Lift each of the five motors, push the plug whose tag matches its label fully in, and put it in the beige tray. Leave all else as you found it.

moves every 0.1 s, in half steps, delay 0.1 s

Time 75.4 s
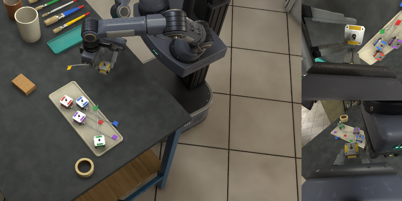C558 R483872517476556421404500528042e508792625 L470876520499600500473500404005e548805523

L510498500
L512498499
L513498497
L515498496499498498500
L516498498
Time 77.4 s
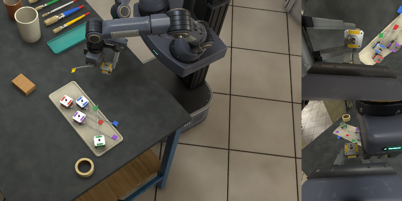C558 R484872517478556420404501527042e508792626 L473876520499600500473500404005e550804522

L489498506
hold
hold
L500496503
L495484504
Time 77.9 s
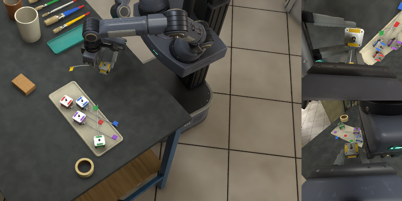C558 R483872517477556420404500528042e508792626 L471876520500600500473500404020e549805523

L491466505
L481436505
L474416503
L478412492
L490428475500500500500
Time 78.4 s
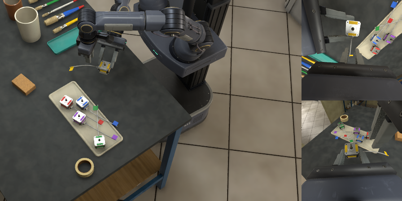C558 R483872517477556420404500528042e508792626 L466860520500600500473500404020e545805526

L507454454
R497498500 L519480437
R485502497500496500500 L530512425
R470506491500492500500 L533532426
R455512485500480500500 L525538445
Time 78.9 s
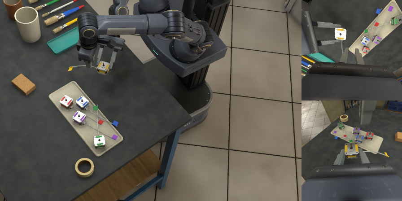C558 R480873516479556420403500526042e504793625 L471858504500600500473500404020e547807521

R444514480498470501500 L516532465
R430516479497464500500 L510526480
R421518473497456500500 L505516491
R407524469499450498500e381600491 L505506496
R400528469497446500500
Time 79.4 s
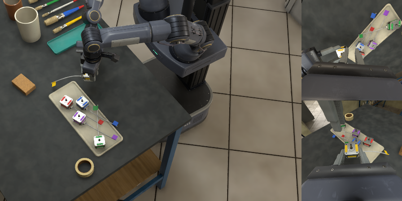C558 R461879509507556418400500491042e475811625 L474864498500600500473500404020e550807518

R413536477497452500500
R440546486498468501500
R465556492498482501500
R486560495
R497556500500498500500
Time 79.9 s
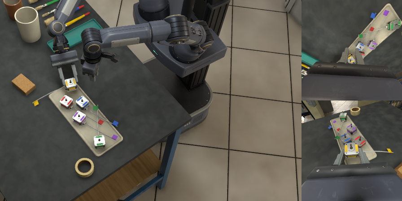C558 R447892505529556422406500466042e462832618 L473864498500600500473500404020e550807518

R503540500
R503522500500500500511
hold
R502500503
hold
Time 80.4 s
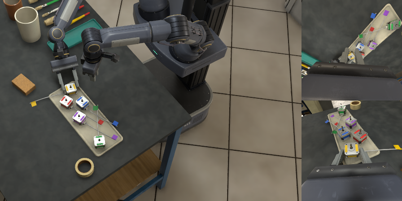C558 R447898505529556422406500465053e460835617 L474864498500600500473500404020e550807518

hold
hold
R501484502
R502466503
R506444508
R514432517
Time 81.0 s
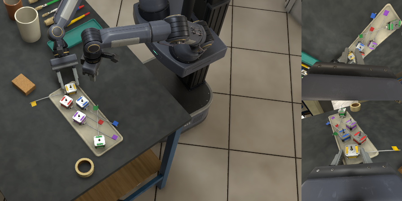C558 R447892505529556422406500466053e462832618 L473864498500600500473500404020e550807518

R525422539
R536422558
R540428568
R538442559
R530456545
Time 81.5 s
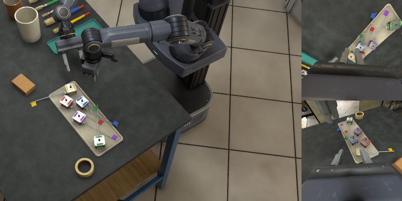C558 R455874518528556422406500466053e468815632 L474864498500600500473500404020e550807518

R519474528
R508488514
hold
R501498502
hold
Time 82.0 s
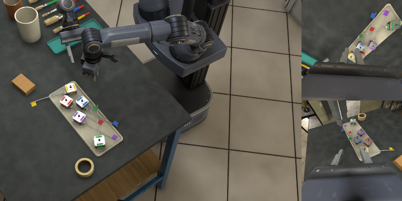C558 R457871522529556422406500466053e470812636 L473864498500600500473500404020e550807518

hold
hold
hold
hold
hold
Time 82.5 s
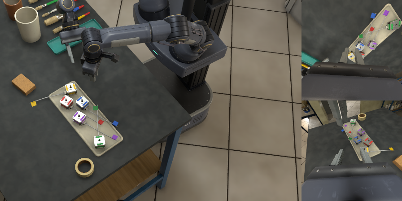C558 R458871522529556422406500466053e470812636 L473864498500600500473500404020e550807518

hold
hold
hold
hold
hold
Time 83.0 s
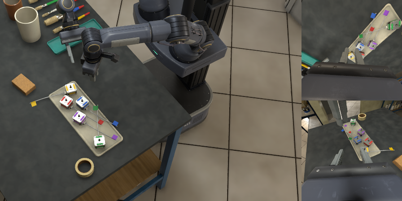C558 R458871522529556422406500466053e470812636 L473864498500600500473500404020e550807518

done
